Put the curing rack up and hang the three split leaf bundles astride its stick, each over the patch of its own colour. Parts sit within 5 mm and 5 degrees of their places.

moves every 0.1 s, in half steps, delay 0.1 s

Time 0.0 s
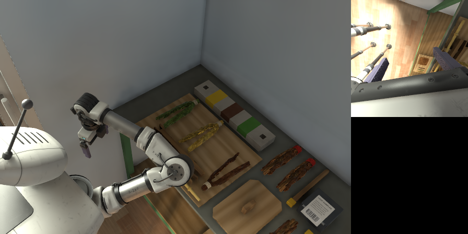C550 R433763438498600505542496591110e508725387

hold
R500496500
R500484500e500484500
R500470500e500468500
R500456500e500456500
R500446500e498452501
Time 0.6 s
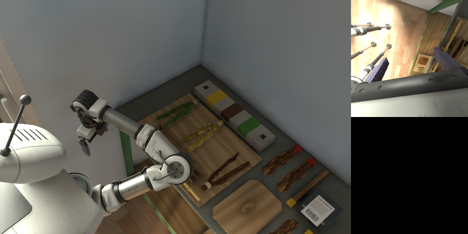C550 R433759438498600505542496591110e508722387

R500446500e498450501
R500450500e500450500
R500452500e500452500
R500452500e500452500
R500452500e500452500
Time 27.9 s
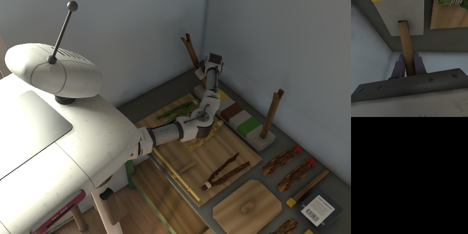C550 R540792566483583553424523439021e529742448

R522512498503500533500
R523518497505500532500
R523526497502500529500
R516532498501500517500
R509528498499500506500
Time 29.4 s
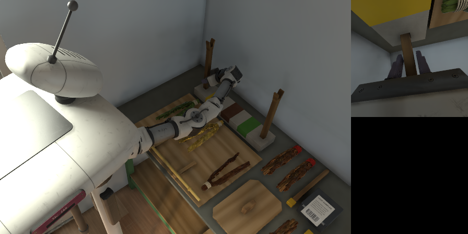C550 R547799565457570557420500439040e522751457

hold
hold
hold
hold
hold
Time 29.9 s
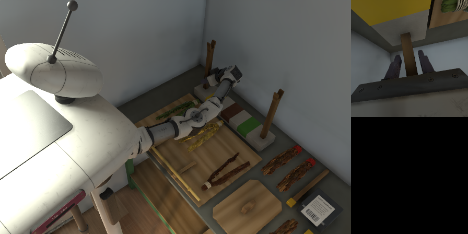C550 R546798565457570557421501439042e522751457

hold
hold
hold
hold
hold
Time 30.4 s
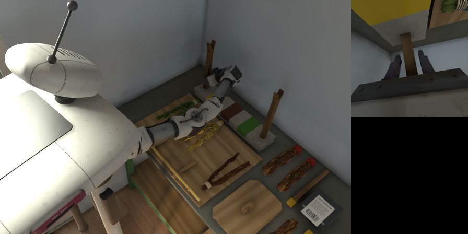C550 R546798565457570557421501439042e522751457

hold
hold
R512480483
R523460464498502501488
R521448437493514511500e546486423
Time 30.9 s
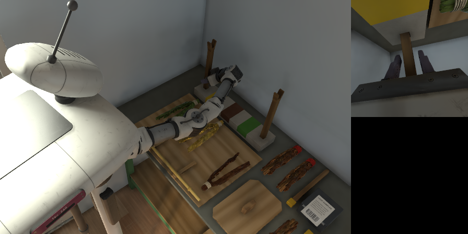C550 R547797565457570557421501439042e523751456

R503452421485526522500
R481466408475540536500
R461480406468550543500e534506373
R451490403465554549500e524504373
R448492403466556550500e515502378
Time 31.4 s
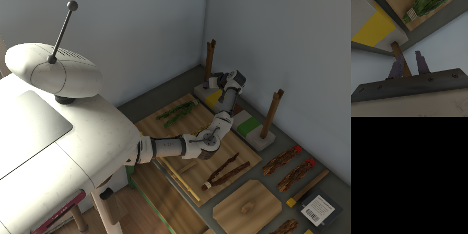C550 R545787543457570558410470469030e534750429

R448494403464556551500e506498383
R448496403464556551500e500494388
R448500403464556551500e494488390
R448504403464556551500e488484392
R448508403463554550500e483480398
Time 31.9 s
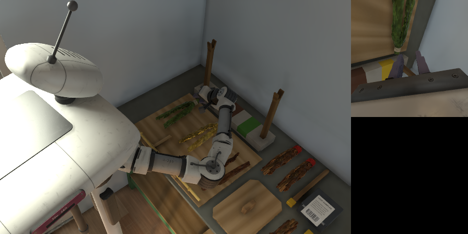C550 R532786518456568559431433526030e535748399

R448512403463554550500e476482399
R448516403464554551500e470480401
R448522403464554551500e465476405
R450526405464554551500e461472409
R450530405461554551500e457470414
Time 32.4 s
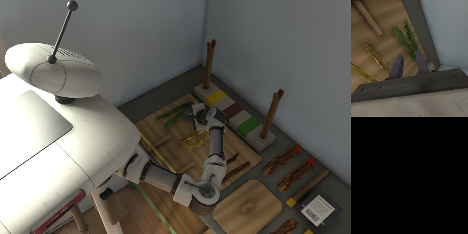C550 R519790494455567559487429569030e529743373

R450532405461554551500e452468418
R450536405463554550500e448464421
R450538405464552551500e444466427
R451540406464552551500
R453540409465550549500
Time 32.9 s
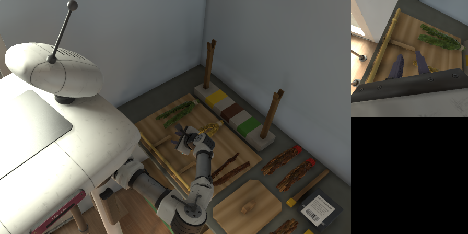C550 R507798472454565560544458579030e516735352

R458536418468544543500
R466528435475534533500
R477522455482524522500
R487512477490512513500
R495504491
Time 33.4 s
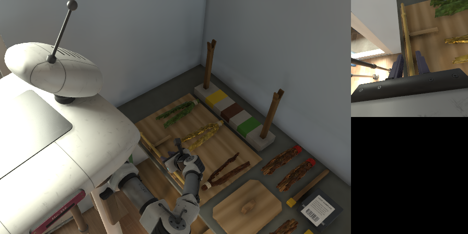C550 R497806453454564561579498562030e503728339

R502500499498500501500
hold
R500500500
R498504501
R497518505
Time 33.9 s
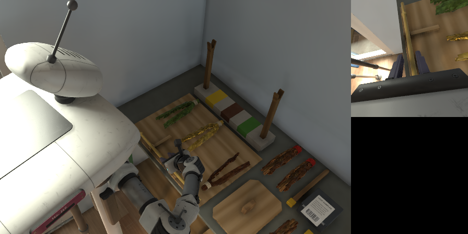C550 R497806452453564560579500561030e503728339

R496534511e520514515
R494542515
R491538515
R490532513
R490526510500500500470
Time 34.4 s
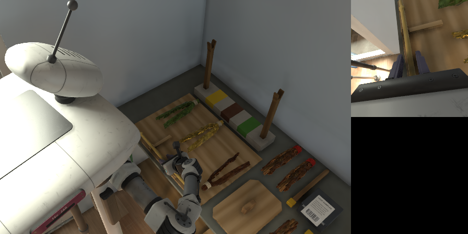C550 R495815455453564560579500561030e507732342

R493516508
R498506504
hold
hold
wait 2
R504472502
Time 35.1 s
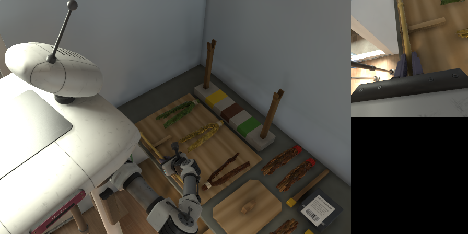C550 R494818456453564560579500561013e508735344

R508442507
R526420520500500497500
R546416538
R560418552503500498500e528470529
R567422559503500498500e534476537
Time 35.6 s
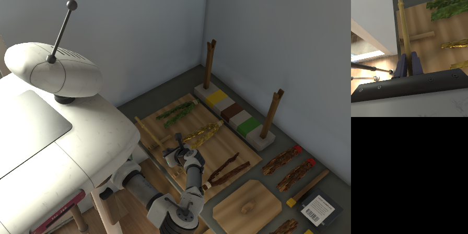C550 R498806459454565560579499561013e510727345

R571424561505500496500e535480541
R571424561e535480541
R571426561503500498500e535482544
R571426561505500496500e534480549
R571426561
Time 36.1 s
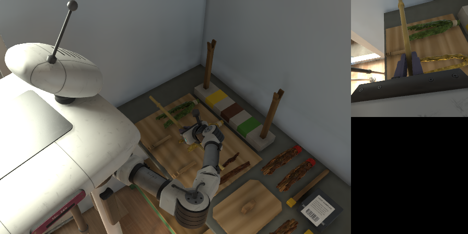C550 R515786474455565562579496562013e519721356

R571424561503502495500
R571424561e532504553
R570424559502500496500
R572426558503500498500
R571426561505500496500e528498564
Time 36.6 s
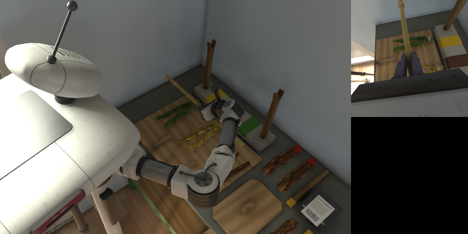C550 R533766489457565563579492561013e527719370

R571426561505502496500e528500570
R570426559503502495500e525490577
R570424559
R571424561503500495500
R573426562e516492600
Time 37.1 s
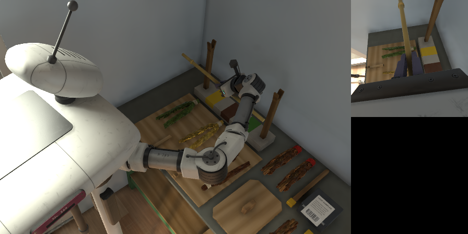C550 R552747504459564565578488561013e534716389

R574434561502500496500e510494609
R574462561503502498500e505496609
R573490560
R559512548
R543520535
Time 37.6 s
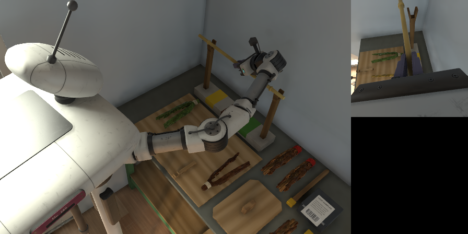C550 R572732521461563567578485561013e536715417

R524516517
hold
hold
hold
hold
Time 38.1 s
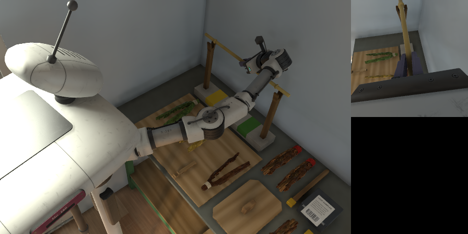C550 R578735525461564567578484560013e535716427

R500522503
R500544503
R500554503
R501544502500500500521
R500526500
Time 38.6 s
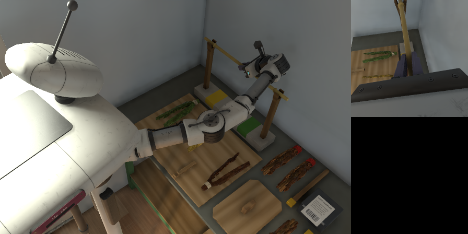C550 R578742526461564567578484560013e536720426

hold
hold
hold
hold
hold
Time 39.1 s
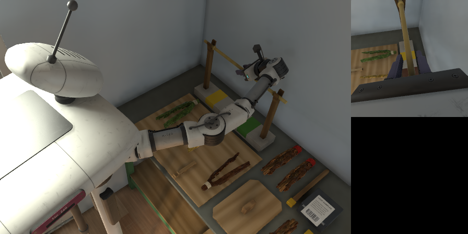C550 R578746526461564567578484560034e536722425

hold
R503472495
R503444488e496466501
R489426470e499454473
R471430454500498497503
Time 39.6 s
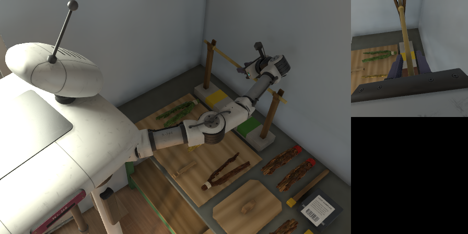C550 R578740525461564567578484560034e536719425

R446460438498490488500
R426498433494480477500
R428538442489468463500
R442562456484458451500e493478452
R456578471480452447500e493478478
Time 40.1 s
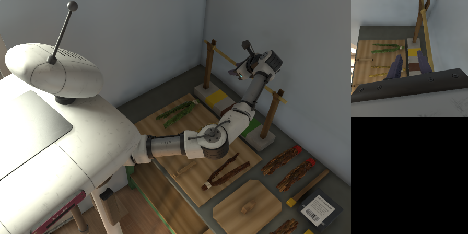C550 R566733512464570562570477567037e535712404

R464584475479450448500e496482495
R472590481477448452500e498492507
R480594485477446455500e501494520
R489604493475444459500e503500536
R500610500471444464500e505512552
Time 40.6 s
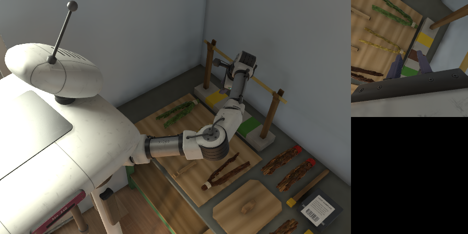C550 R556756505481593532517471594037e534709403

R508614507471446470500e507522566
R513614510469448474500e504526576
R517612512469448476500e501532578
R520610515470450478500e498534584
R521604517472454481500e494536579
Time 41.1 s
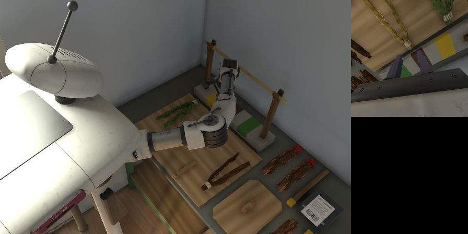C550 R558784506499600501465499594037e536714419

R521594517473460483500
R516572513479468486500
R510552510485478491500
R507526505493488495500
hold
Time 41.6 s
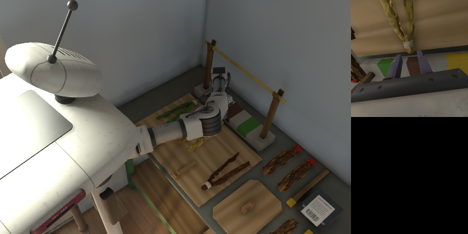C550 R562805510514598483439522576037e534723436

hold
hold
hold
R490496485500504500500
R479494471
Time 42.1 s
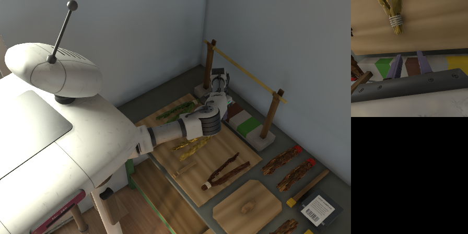C550 R563807510516597482437524574037e533724437

R473496460500506500500e508478458
R472500458500506500500e506476459
R476502463500506500500
R483502472500504500500
R490504485
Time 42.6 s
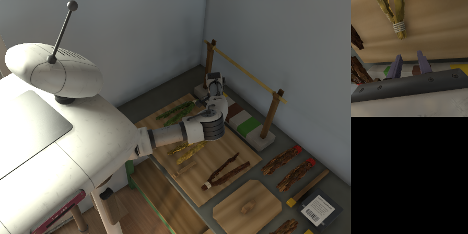C550 R557806502516597482441524577037e535720428

hold
hold
hold
R489496486
R479496471500498500500
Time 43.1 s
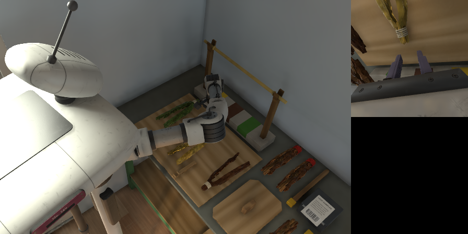C550 R555807499515597481442524577037e535719426

R475498466
R480504472500498500500
R489504486
hold
R500500500
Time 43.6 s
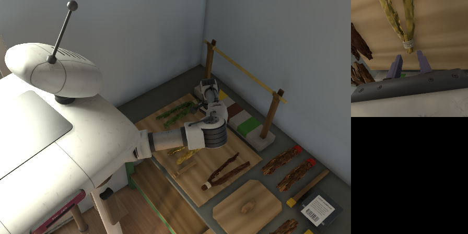C550 R551807493516597482441524577037e536718420

hold
R499504498
R502518496
R504532492e501510502
R505538491
R507536492
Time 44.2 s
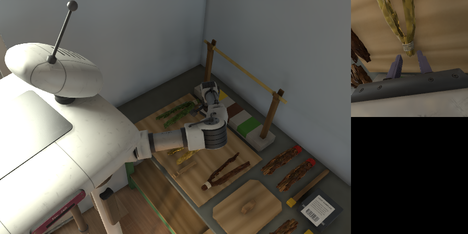C550 R551810492516597482441524577037e536719420

R505532493
R503528495499500498478
R502516496
R502508499
R500502500
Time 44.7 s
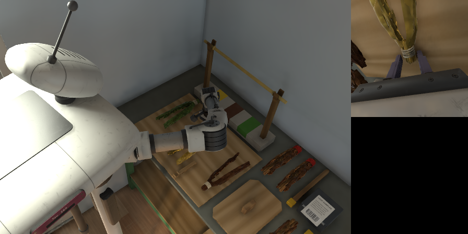C550 R552818491516597481441525577037e537723420

hold
hold
hold
hold
R500500500503500500492
hold
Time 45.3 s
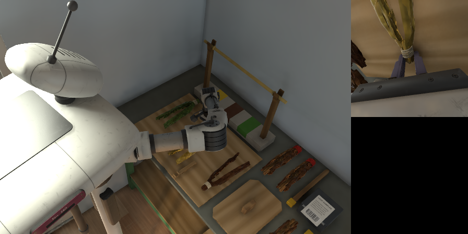C550 R552818491516597481441525576022e537723420

hold
hold
R500474500
R500444503503498500500
R499414508507492502500e496450475
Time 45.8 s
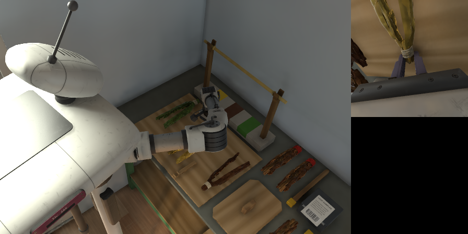C550 R552815491516597482440524577022e537723419

R494400512512484506500e494446467
R492392519519478508500e492448455
R492390522523474510500e492460448
R492388525524472511500e491466451
R490388523526470510500e491474453
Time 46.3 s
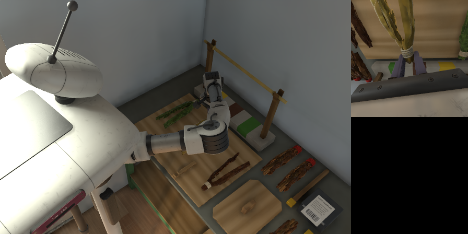C550 R551788495513599499427510568022e535710409

R489390524527470509500e491480453
R489390524527470509500e493490459
R490388526527470509500e495494468
R488388527529470508500e497502474
R487388528531470506500e498506478
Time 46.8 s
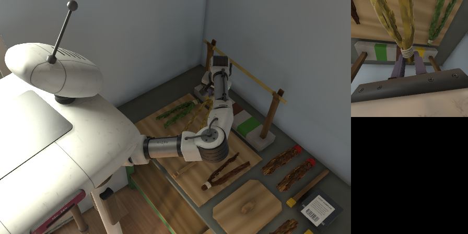C550 R548760501502597525412490546022e533706398

R488388527532468505500e500508487
R490386529534468504500e501510492
R488386530537468501500e503514498
R486386531540466499500e506520501
R485386532544466498500e508526507
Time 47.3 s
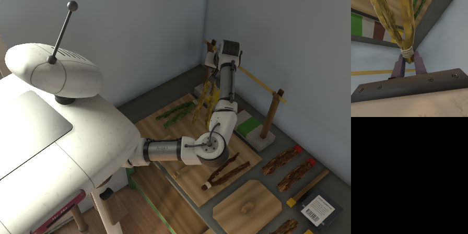C550 R545730509489585551403479514022e533708395

R485388535550466496500e510534510
R483392539555466492500e511544514
R483400539558468487500e511552514
R484412538562472484500e512564518
R486422537563474483500e511572524
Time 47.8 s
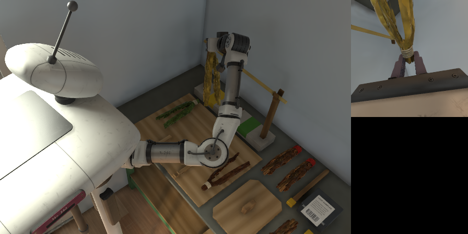C550 R541703518475556579403489477022e536717398

R485430535563478480500e509574531
R485436535563480480500
R485440532563482480500
R485448530560484483500e497582554
R487458526556488484500e492574555
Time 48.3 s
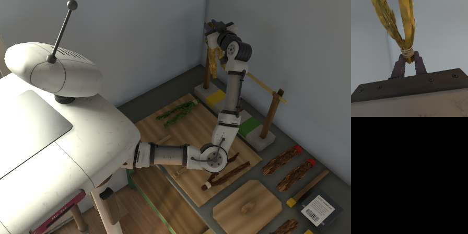C550 R537687526465517592410520462022e537736407

R489468519544490485500e492554547
R493478513531494491500e491540537
R495488507516496495500
hold
hold
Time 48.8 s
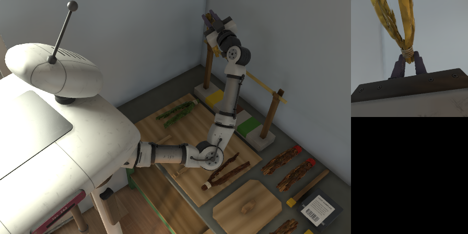C550 R535680530458489590416543466022e536749417

hold
R516520513498500504500
R534542527495500509500
R551564539488500514500
R559572545487500518500e495510522
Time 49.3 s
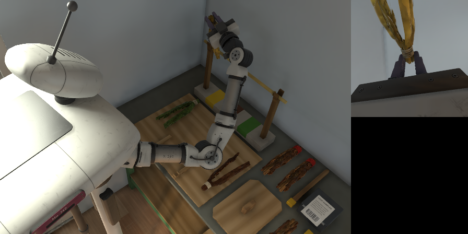C550 R539685534458490590414538465022e535751419

R560574547483500521500
R559574545482500522500
R552576540480502523500
R546578535482502525500
R539578530483502524500e495508517
